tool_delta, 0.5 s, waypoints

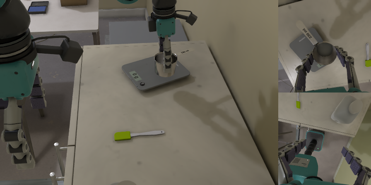R -167 380 342, 0 100 0, 9 0 -100, 116. L 87 567 823, 8 100 0, 10 -1 -99, 69. Camera 668, 0 65 76, 100 -1 0

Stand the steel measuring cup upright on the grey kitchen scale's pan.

R500499500 L495433519500500497490
